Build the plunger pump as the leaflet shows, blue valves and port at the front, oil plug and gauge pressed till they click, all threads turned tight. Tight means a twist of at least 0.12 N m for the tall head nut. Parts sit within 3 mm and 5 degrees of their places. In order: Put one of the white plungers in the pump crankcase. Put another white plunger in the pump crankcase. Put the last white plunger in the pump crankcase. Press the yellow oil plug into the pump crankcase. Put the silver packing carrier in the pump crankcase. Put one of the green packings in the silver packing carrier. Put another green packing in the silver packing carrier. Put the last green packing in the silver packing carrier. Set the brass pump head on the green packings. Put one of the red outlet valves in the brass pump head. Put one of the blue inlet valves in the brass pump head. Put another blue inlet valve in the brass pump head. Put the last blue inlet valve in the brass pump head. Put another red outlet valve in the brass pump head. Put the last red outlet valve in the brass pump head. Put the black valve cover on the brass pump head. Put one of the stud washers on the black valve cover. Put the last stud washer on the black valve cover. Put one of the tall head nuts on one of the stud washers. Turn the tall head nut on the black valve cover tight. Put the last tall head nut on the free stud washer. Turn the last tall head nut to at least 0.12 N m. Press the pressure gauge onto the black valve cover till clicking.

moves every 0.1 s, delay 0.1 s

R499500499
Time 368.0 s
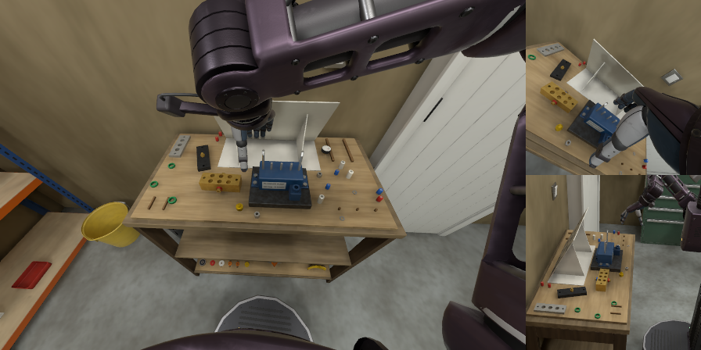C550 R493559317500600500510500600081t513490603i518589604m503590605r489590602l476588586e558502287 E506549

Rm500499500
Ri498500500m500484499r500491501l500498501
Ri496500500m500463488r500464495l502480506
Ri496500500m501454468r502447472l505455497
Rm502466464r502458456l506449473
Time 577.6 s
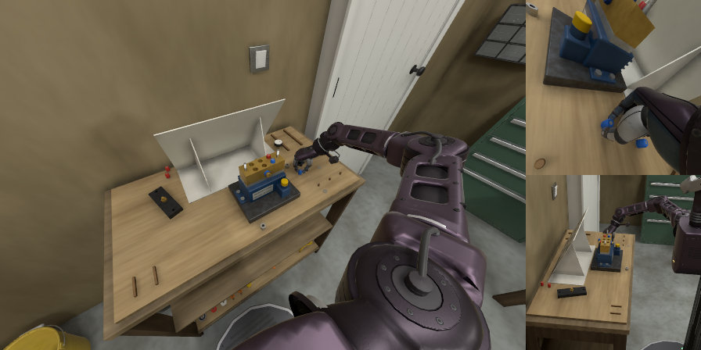C548 R538628375500600500402500520005t513526605i513552606m505537562r491534555l482533550e583561315 E468547

Rt500506498i501492497m500500498r500500498l500500498
Rm500500497
R499500499t501509498i502492498r500500497l501500498
Ri501492498m500500497l501500498
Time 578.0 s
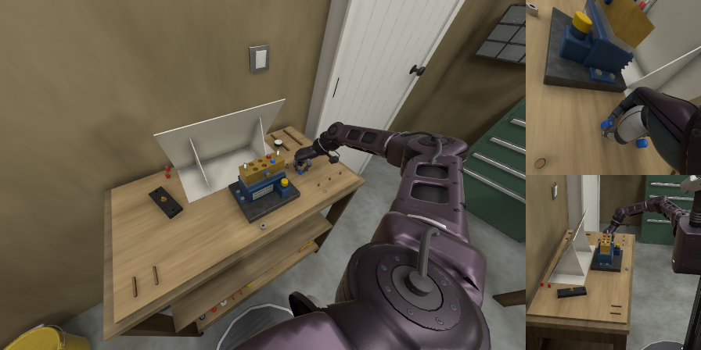C548 R538628375500600500402500520005t513527605i513550605m505537560r491534554l482533548e583561315 E468547

hold
Rt501508498m500500497r500500498l500500498
hold
hold
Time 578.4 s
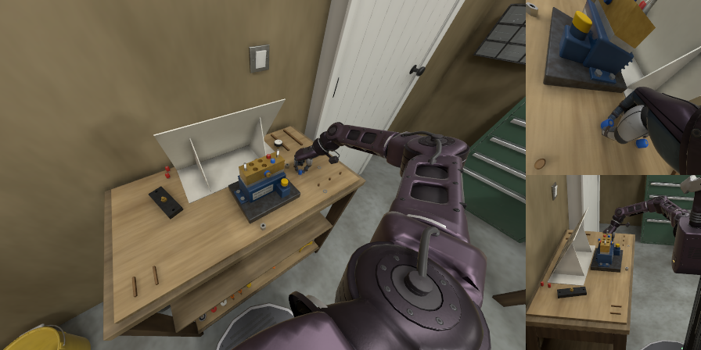C548 R538628375500600500402500521004t513527605i513551606m506537557r492534551l482533546e583561315 E468547

R499490499
R498479498
R495468496500502500500r500501499l500501499
R489462492500505500500
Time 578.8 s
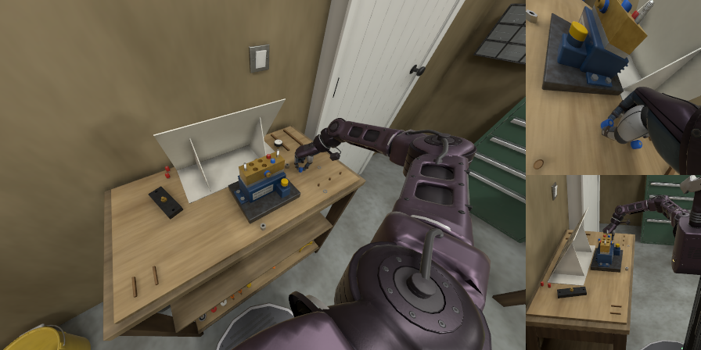C548 R537623375500600500402500521004t513527605i513551606m506537556r492534551l482533545e584560314 E468547

R485455490500507500500
R482450488500508500500
R481449487500509500500
R480448486500510500500
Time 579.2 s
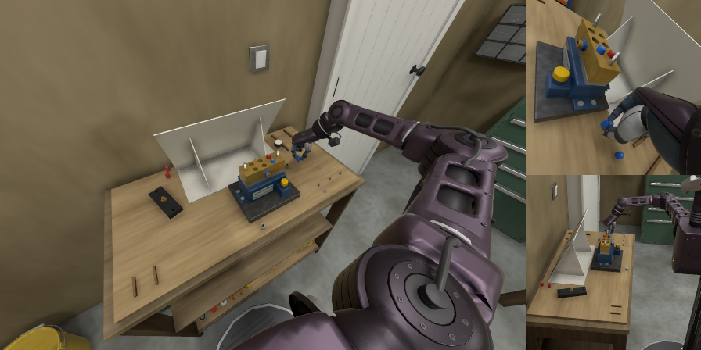C548 R531605371501600501405500531004t513527605i513551606m506537556r492535550l482534545e588556310 E468547

R479449486500510501500
R477452485500510501500
R470464480499510500500
R461477474499509500500
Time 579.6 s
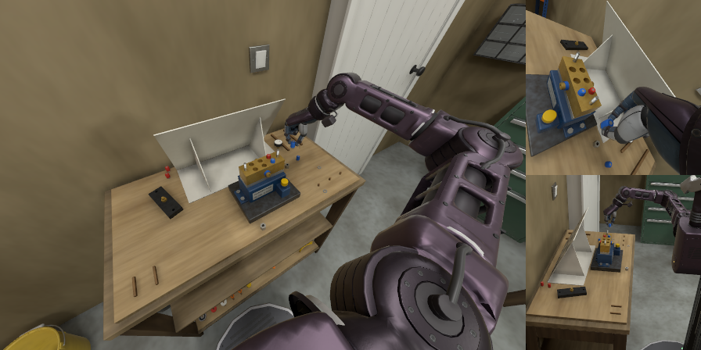C548 R523585365500600501410500544004t513527605i513551606m506537556r492535550l482534545e589553309 E468547

R455490471500509500500e490493509
R453498469500509500500e487492512
R454502469500509501500e484491514
R458505472499509501500
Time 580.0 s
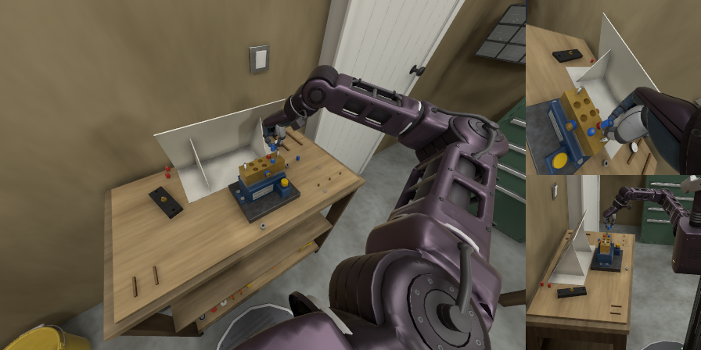C548 R505581353501600501417500555004t513527605i513551606m506537556r492535550l482534545e585550313 E468547

R470511480499507501500
R483516487
R493514494500501500500
R498509497
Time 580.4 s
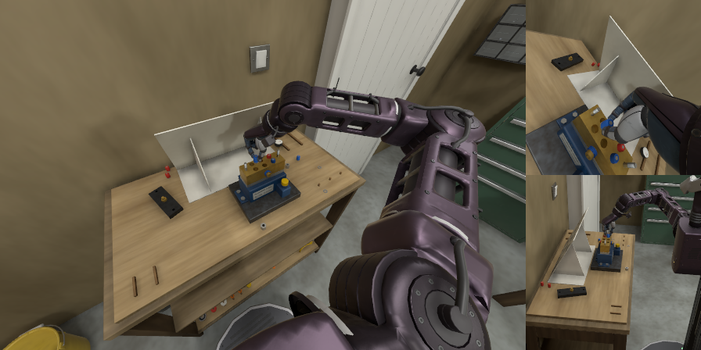C548 R495586346500600500421500562004t513527605i513551606m506537556r492535550l482534545e579549318 E468547

R499507499
R499507499
R499505500
R500503499
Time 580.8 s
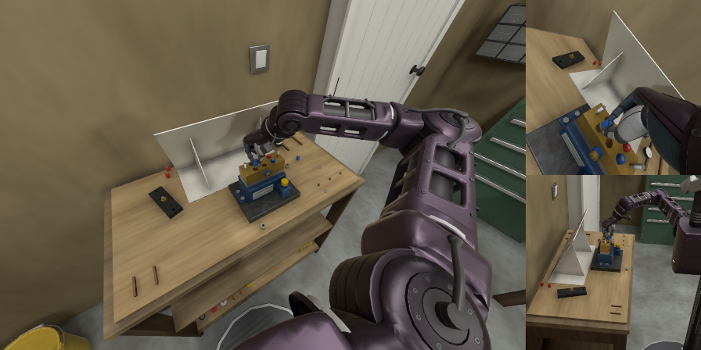C548 R495589346500600500421500562004t513527605i513551606m506537556r492535550l482534545e579550318 E468547

R500501499
hold
hold
R499504500499500500500
R500507500498500499500
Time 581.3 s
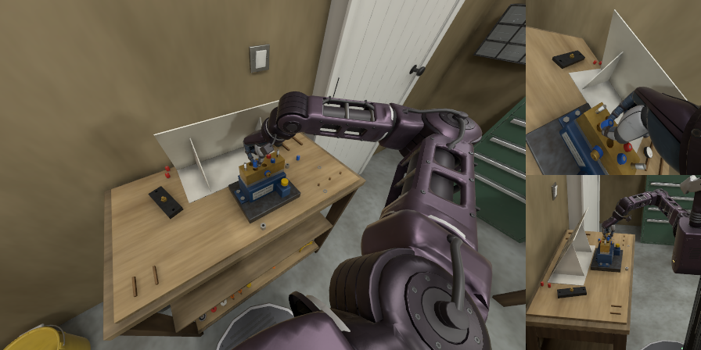C548 R495589346500600500421500562004t513527605i513551606m506537556r492535550l482534545e579550318 E468547

R500508500
R499506499
R499504499
R499503499
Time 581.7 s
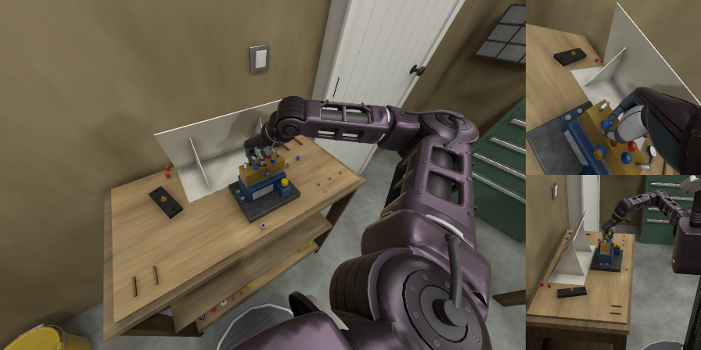C548 R495593346501600498421502562004t513527605i513551606m506537556r492535550l482534545e579551318 E468547

hold
hold
hold
R499503499
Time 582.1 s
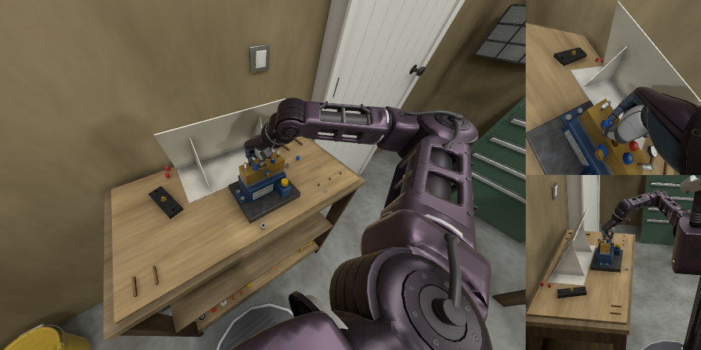C548 R495593346501600498421502562004t513527605i513551606m506537556r492535550l482534545e579551318 E468547

R499506499
hold
R500503498
hold
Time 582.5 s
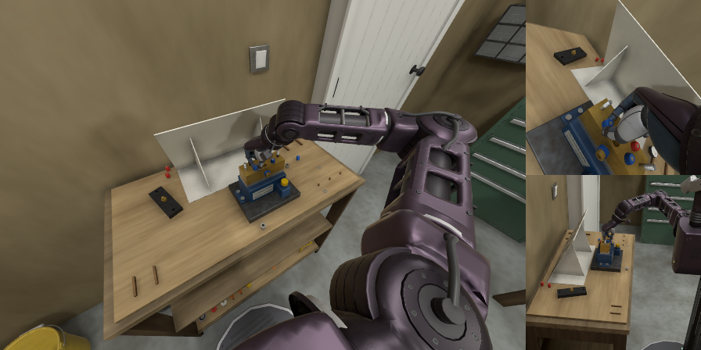C548 R495594346501600499421501562004t513527605i513550606m506537556r492535550l482534545e579551319 E468547

hold
R500502499t501504499i501496499
Rt500499500i500499500
Rt500498500i500502500
Rt500496500i500504500
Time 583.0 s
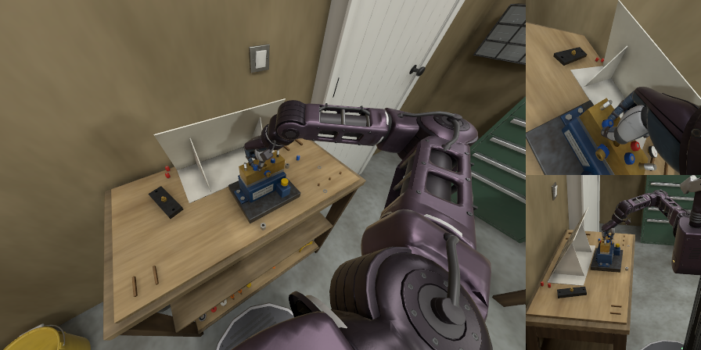C548 R495594346501600499421501562006t513525605i513551606m506537556r492535550l482534545e579551318 E468547

Rt500494500i499509500m500500502r500500501l500500501
Ri499509500r500500502
R499501499t500498500i499509500l500500501
Ri500508500m500500502r500500502l500500501
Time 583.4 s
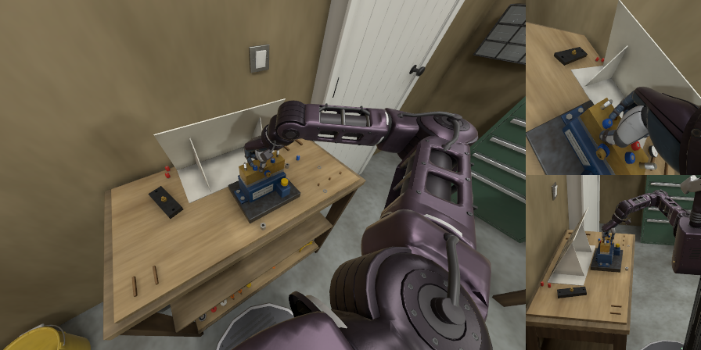C548 R495594346501600499421501562014t513520605i513555605m506537558r492535551l482534545e579551318 E468547

R499498500t500500499i500507500l500500501
R500489500i500503500m500500502r500500502l500500501
R503479504m500499503l500500501
R514474516500501500500i500497500r500500502l500500501
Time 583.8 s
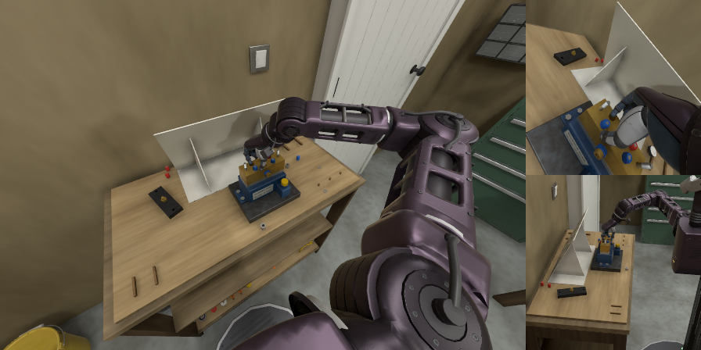C548 R495592346501600498421502562017t513520604i513562605m506537560r492535553l482534547e579551318 E468547

R525477528l500500501
R533485536501501500500i500497500l500500501
R537494541501501500500r500499501l501499503
R538503542501502500500l501499502
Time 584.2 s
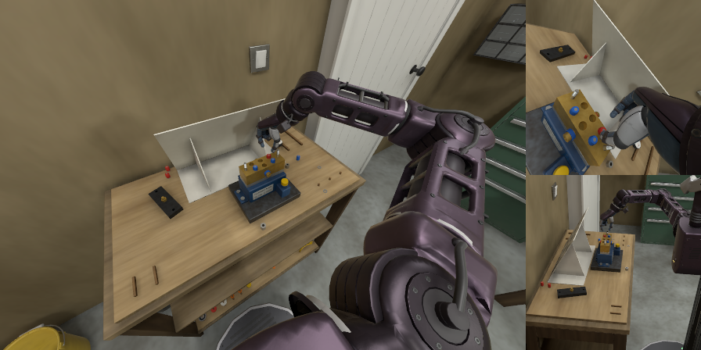C548 R506584358501600499422501563015t513520604i513559605m506536562r492534555l481534548e582550315 E468547

R537511541
R534521538
R532530535501502500500
R530536533
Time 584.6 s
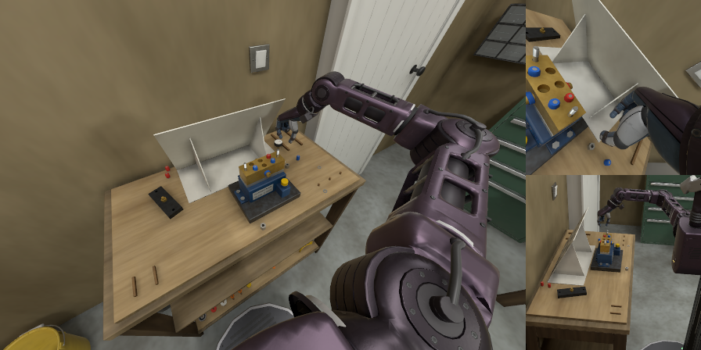C548 R522592377500600499423501564015t513520604i513559605m506536562r492534555l482533550e584553314 E468547

R528539531
R527541530501501499500e491506509
R526540529501502500500e488507511
R523538526e485509511
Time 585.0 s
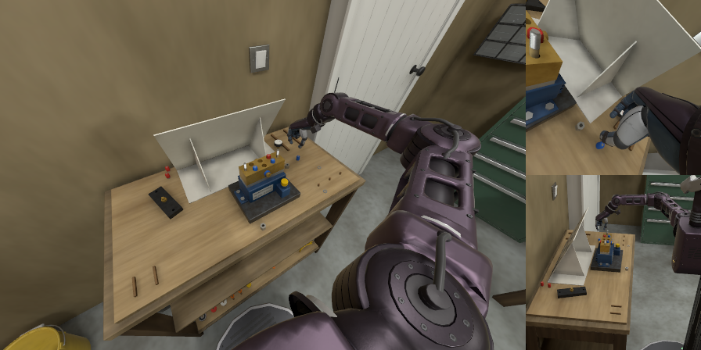C548 R532606388500600499424501565015t513520604i513559605m506536562r492534555l482533550e582556316 E468547

R519535521
R510526512501501499500
R503518504
R499509499
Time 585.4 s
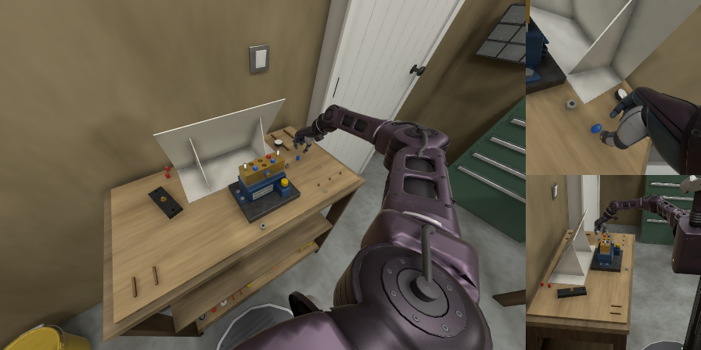C548 R539619396500600499425500567015t513520604i513559605m506536562r492534555l482533550e576560320 E468547

R499504498
hold
hold
hold
R498507499
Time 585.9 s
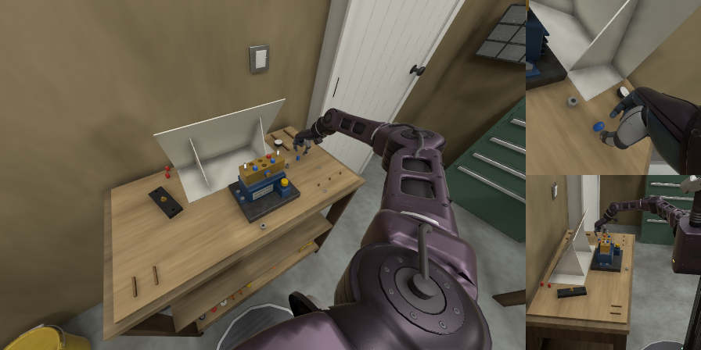C548 R539621396500600500426500567015t513520604i513559605m506536562r492534555l482533550e576561320 E468547

R497514499t500505499i500495499m500500499r500500499l500500499
R498518499t500501500i500498500m500500501r500501500l500500501
R499516499t500503500i500498500m500501500l501500500
R499510499t500502501i500498501m500501501r500500501l500500501
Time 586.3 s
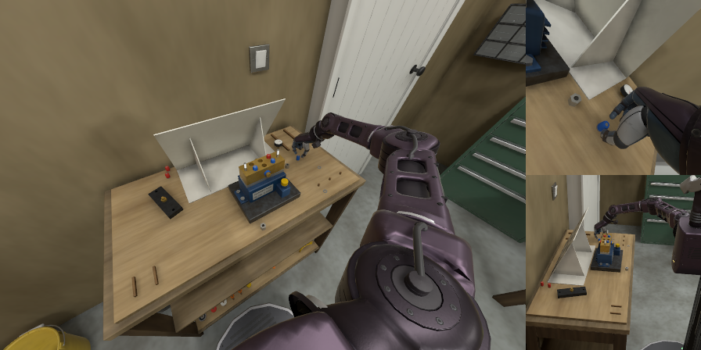C548 R539626396500600500426500567011t513522604i513556605m506536561r492534555l482533550e574563321 E468547

R499504499t500503501i500497501
Rt500503500i500496500
Rt500505500i501494500
Rt500505500i501494500
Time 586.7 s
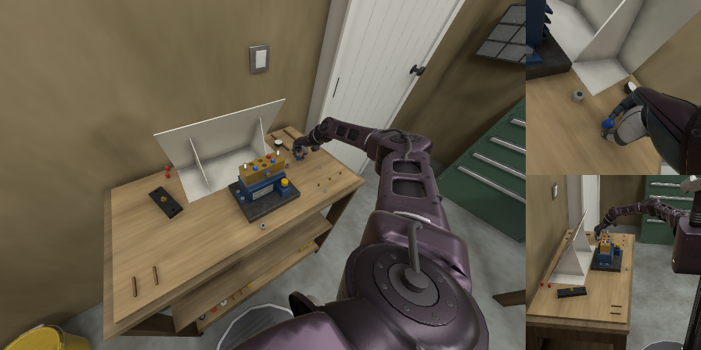C548 R538629396500600500426500567007t513525605i513553606m506537562r492534556l482533550e573564321 E468547

Rt500501500i500497500
Rt500504498i500495498m500500499r500500499l500500499
Rt500506498i501493497m500500497r500500497l501500498
Rt500509498i501492498
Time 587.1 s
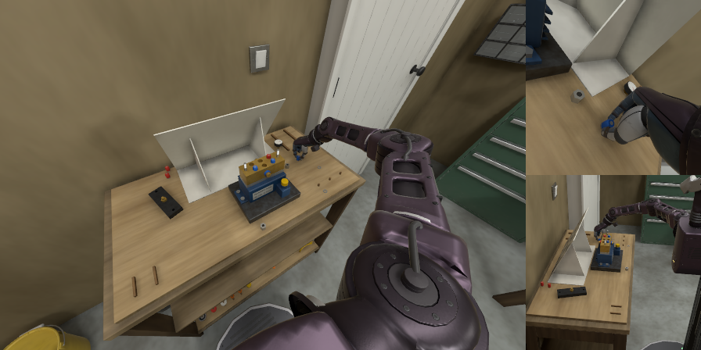C548 R538628396500600500426500567005t513526605i513551606m506537562r492534556l482533550e573564321 E468547

Ri501493498m500500497r500500497l501500498
Rt501508498m500500497l500500498
Rr500500498l500500498
hold
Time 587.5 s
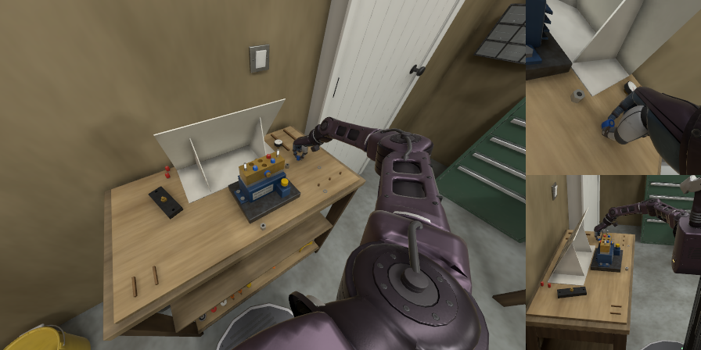C548 R538629396500600500426500567004t512527605i513550606m506537558r492534552l483533547e573564321 E468547

R499498498
R499490498m500500498r500501498l500501499
R498479497
R493468491500499500500
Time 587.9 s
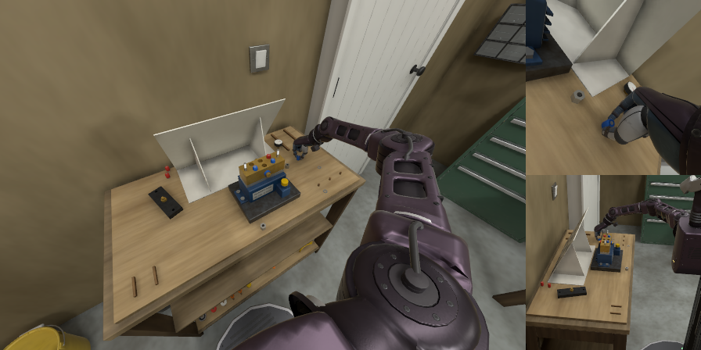C548 R538627396500600500426500567004t512527605i513551606m506537557r492534551l482533546e574563321 E468547

R486460483
R482456477500499500500
R480454474500499500500
R479453474
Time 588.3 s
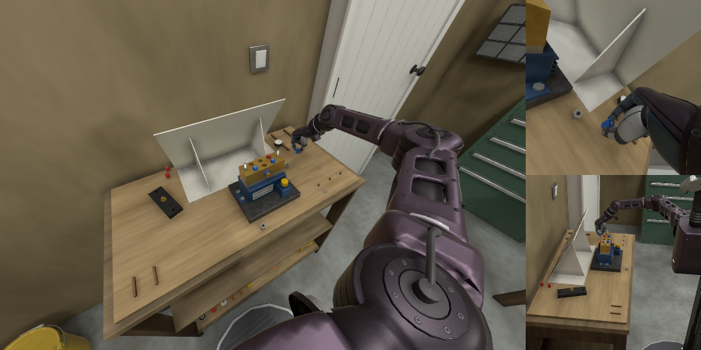C548 R534613391500600500425500566004t512527605i513551606m506537555r492535550l482534545e580558317 E468547

R479454474500499500500
R478454474499498500500
R477456473
R474461469
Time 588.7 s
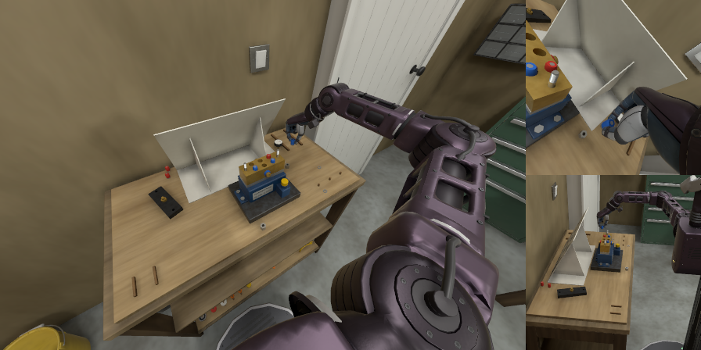C548 R526594380500600501424500565004t512527605i513551606m506537555r492535550l482534545e585554313 E468547

R471469464500499501500e502492497
R467481460500498501500e501493498
R465492457
R466501458499498500500
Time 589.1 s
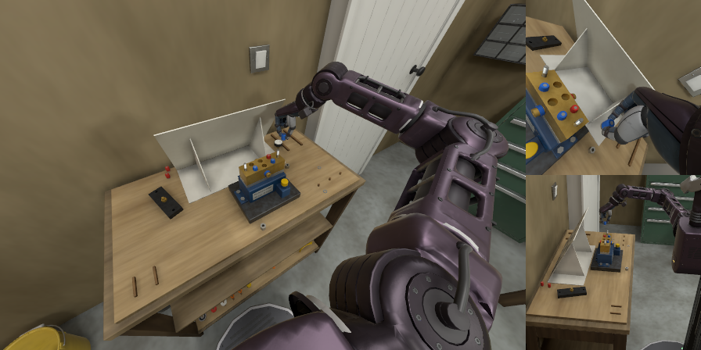C548 R515581366500600501423499564004t512527605i513551606m506537555r492535550l482534545e585551313 E468547

R468506461
R477512472499499500500
R486516483499499500500
R494514492
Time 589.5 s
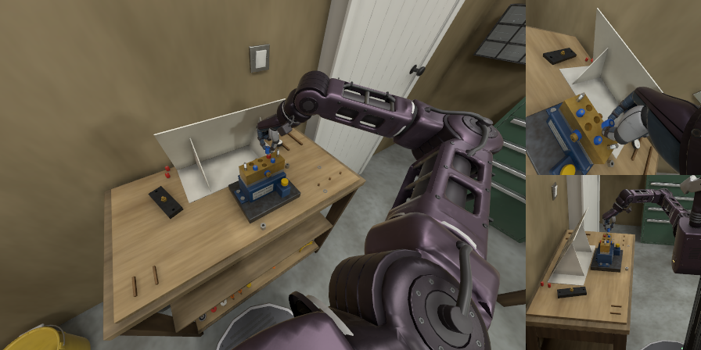C548 R503583351500600501422500563004t512527605i513551606m506537555r492535550l482534545e584550314 E468547

R498510497t502507498
R499507499
R499507499
R499505499
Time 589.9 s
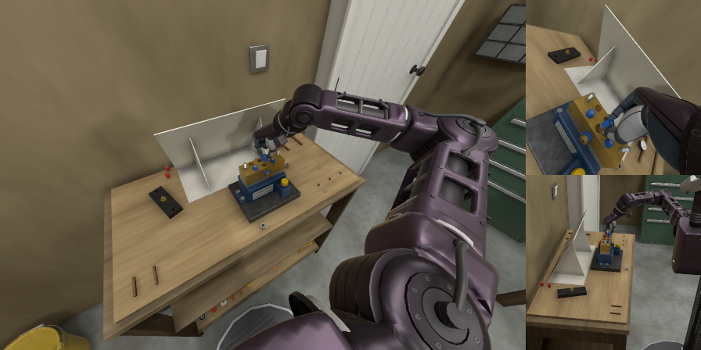C548 R501588350500600500422500562004t513527605i513550606m506537555r492535550l482534545e583551314 E468547

R499503500
hold
hold
hold
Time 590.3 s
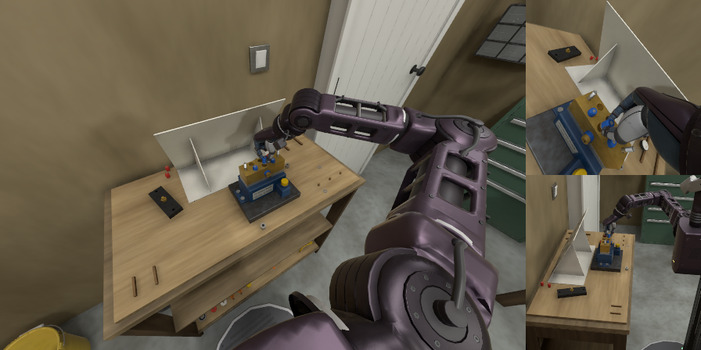C548 R501589350500600500422500562004t513527605i513550606m506537555r492535550l482534545e583551314 E468547

R499504499
R499508500
hold
R499502500
R499503499
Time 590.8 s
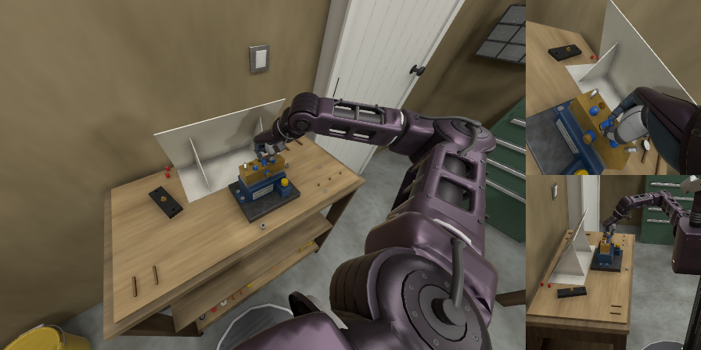C548 R501591350500600500422500562004t513527605i513550606m506537555r492535550l482534545e583552315 E468547

R499505499
R499504499
R499502499
hold
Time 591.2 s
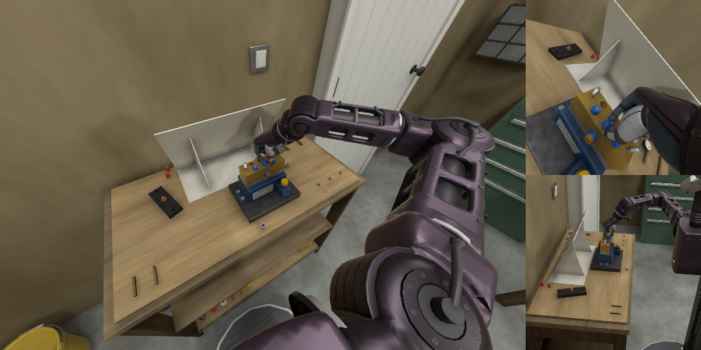C548 R501593350500600500422500562004t513527605i513550606m506537555r492535550l482534545e583552315 E468547

hold
hold
R500503500
R500505500
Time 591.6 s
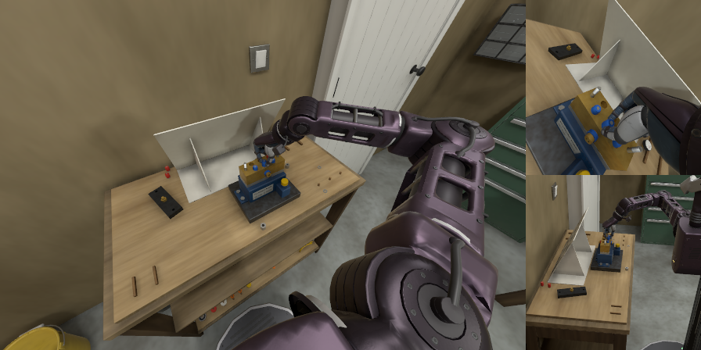C548 R501593350500600500422500562004t513527605i513550606m506537555r492535550l482534545e583552315 E468547

R500504499
hold
hold
R499502499t500506499i501495499
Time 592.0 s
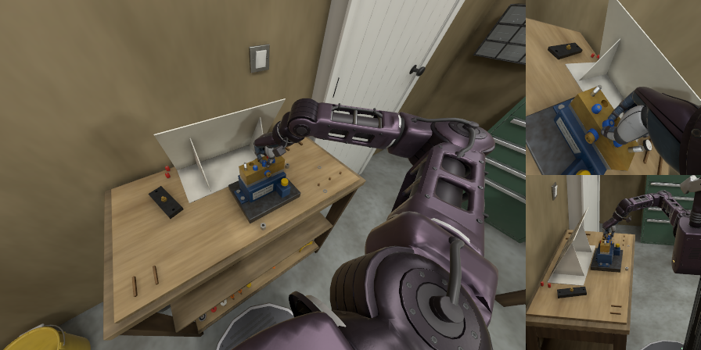C548 R501594350500600500422499562004t513527605i513550606m506537555r492535550l482534545e584553315 E468547

R499501499500500499500t500502500i500498500
Rt500499500i500501500
Rt500497500i499503500
Rt500495500i499506500
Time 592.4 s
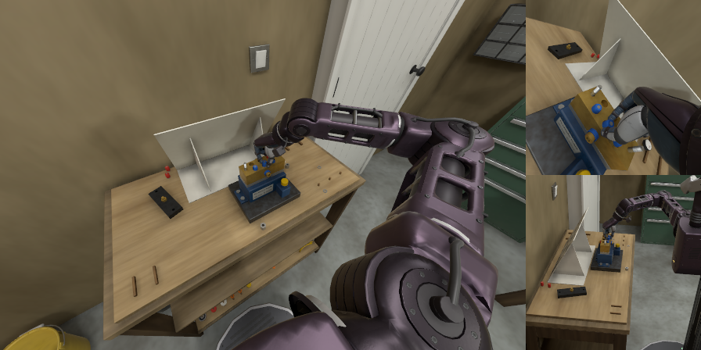C548 R501594350500600501422500562007t513524605i513551605m506537555r492535550l482534545e583553315 E468547

Rt500495499i499508500m500500502r500500502l500500501
Rt500498500i500509500r500499504l500499502
Ri500508500m500498504l500498503
R499496499500501500500t500499500i500507500m499499504r500500503
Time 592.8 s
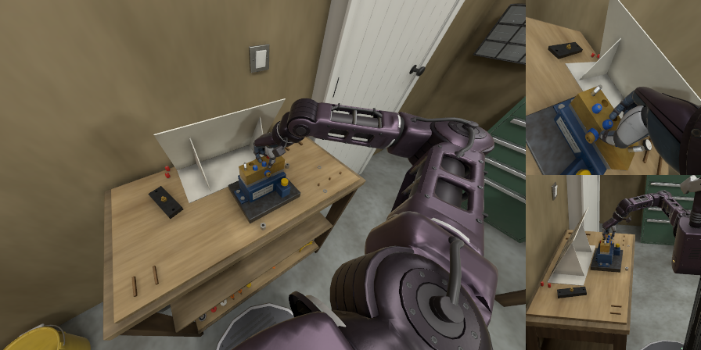C548 R501594350500600500422500562014t513521605i513558605m506537558r492534553l482533547e583553315 E468547

R499488499500502500500m499500504r500500502l500500501
R499481499500506500500i500501500l500500501
R499476499500512500500i500497500
R499476500500515500500i500496500m500500501
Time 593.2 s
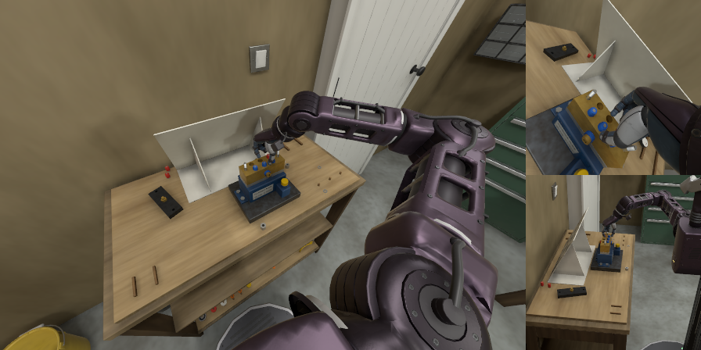C548 R501589350500600500426500567017t513520605i513562605m505536561r492534555l482532549e583552315 E468547

R499478500500514500500l500501501e495489503
R499485499500510500500
R499492499500505500500
R499498499500502500500
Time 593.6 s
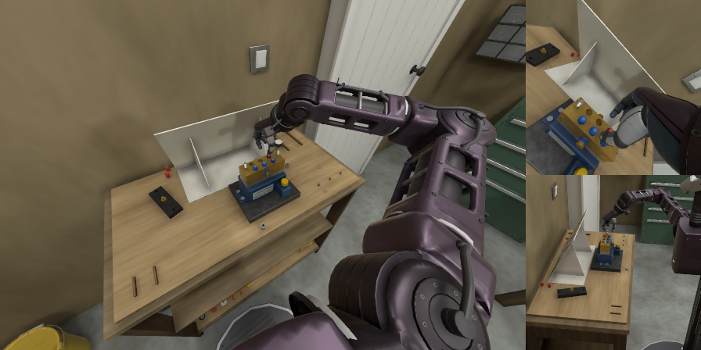C548 R501581350500600500439500579015t513520605i513559605m505536562r492534555l482533550e581548316 E468547

hold
hold
hold
B501505507
B504515521
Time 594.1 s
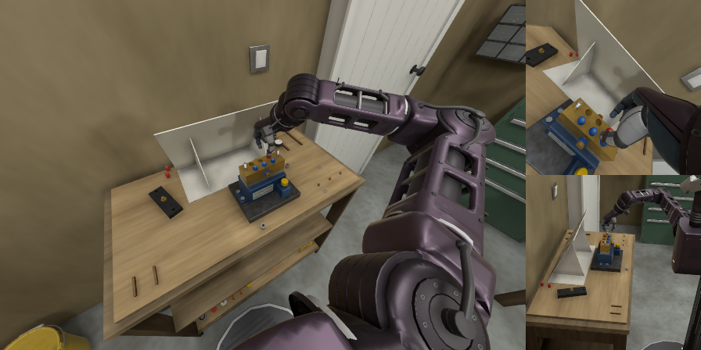C548 R501581350500600500439500579015t513520605i513559605m505536562r492534555l482533550e580548316 E468547

B506526536
B508535548
B509542559
B510548567
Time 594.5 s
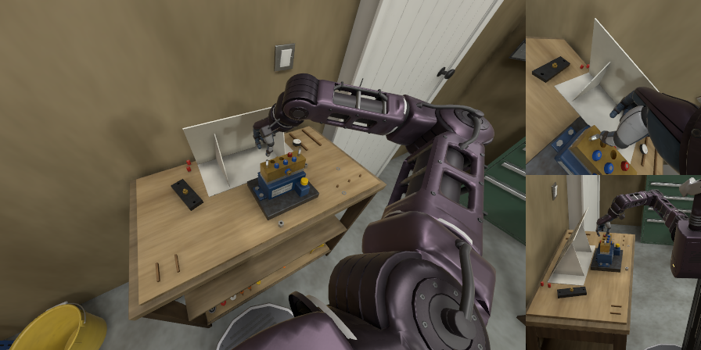C548 R500581350500600500439500579015t513520605i513559605m505536562r492534555l482533550e580548316 E468547

B511551571
B511552572
B510550571
B509547565
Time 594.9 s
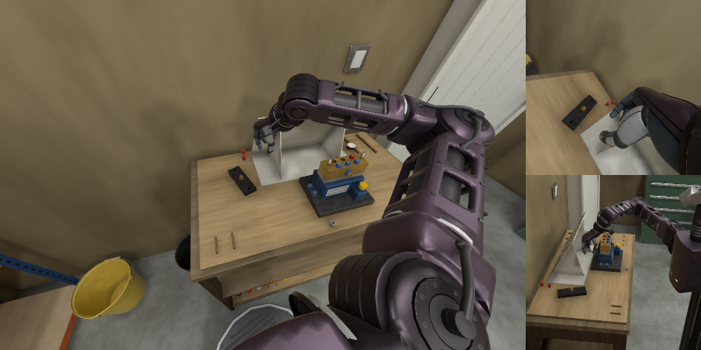C548 R501581350500600500439500579015t513520605i513559605m505536562r492534555l482533550e576548317 E468547

R502499498 B508541556
B507533546
B506522533
B503512518
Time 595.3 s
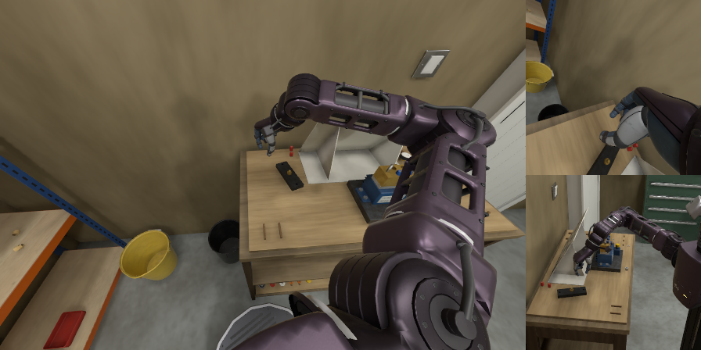C548 R502581350500600500439500579015t513520605i513559605m505536562r492534555l482533550e582548316 E468547

hold
hold
hold
hold
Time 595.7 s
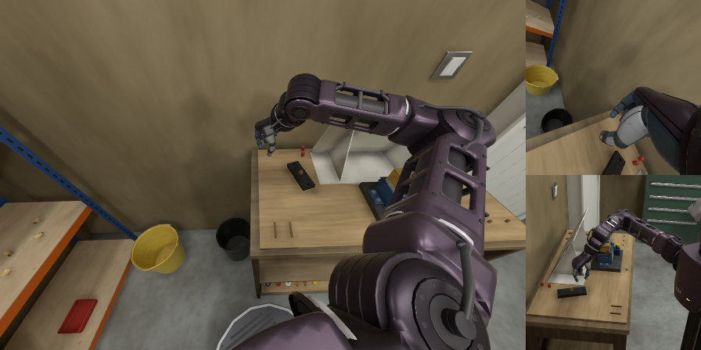C548 R502581350500600500439500579015t513520605i513559605m505536562r492534555l482533550e581548316 E468547

hold
hold
hold
hold
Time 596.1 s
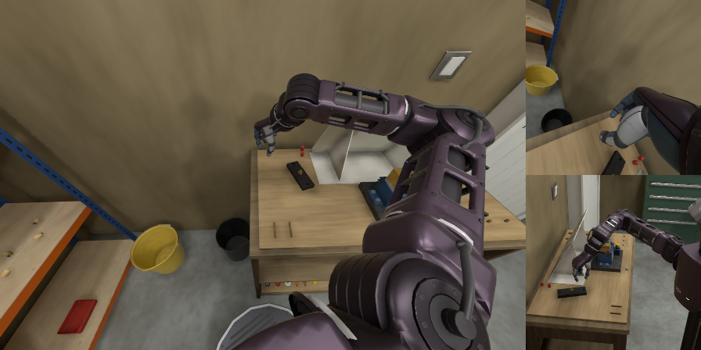C548 R501581350500600500439500579015t513520605i513559605m505536562r492534555l482533550e581548316 E468547

E492498
E470493
E437486
E404479
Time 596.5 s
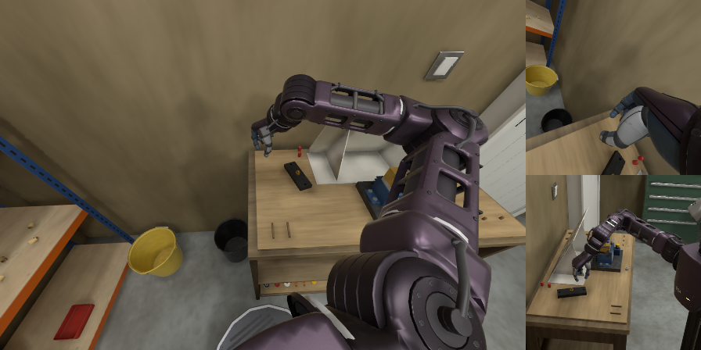C547 R497582350500600500436500577015t513520605i513559605m505536562r492534555l482533550e578548319 E466546

E380475
E371473
E380475
E404480
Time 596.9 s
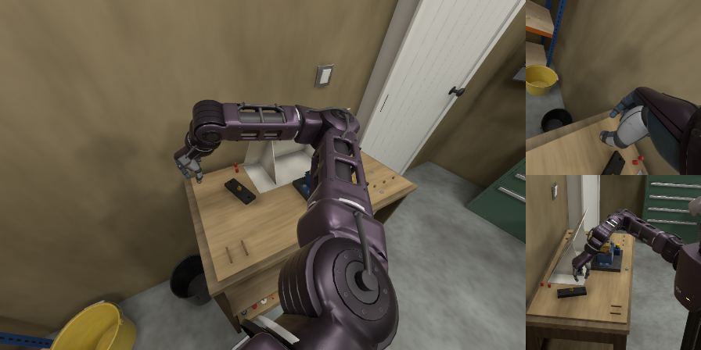C541 R438584330500600500406500534015t513520605i513559605m505536562r492534555l482533550e523550344 E436540

E439487
hold
hold
hold
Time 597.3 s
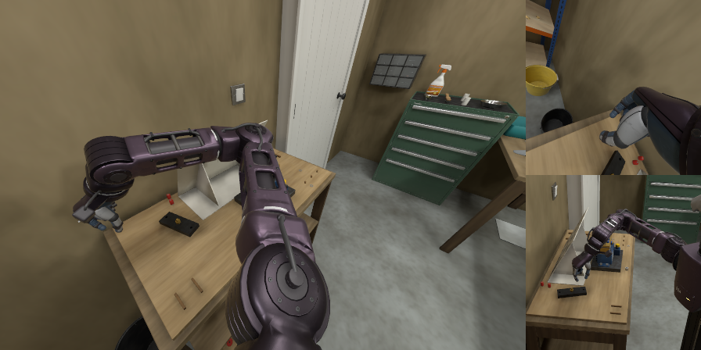C538 R413585310500600500400500509015t513520605i513559605m505536562r492534555l482533550e492551346 E421537

hold
hold
hold
R498504507500505500500
R496509516501510501500
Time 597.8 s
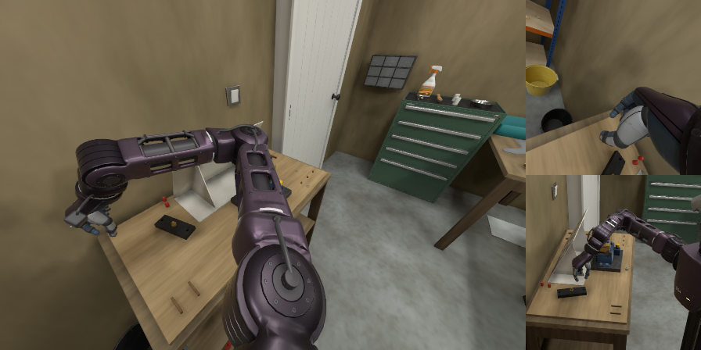C538 R412585310500600500400500510015t513520605i513559605m505536562r492534555l482533550e491552346 E420537

R494515524501515501500
R493517529501518501500
R493518532501519501500
R493518532501519502500
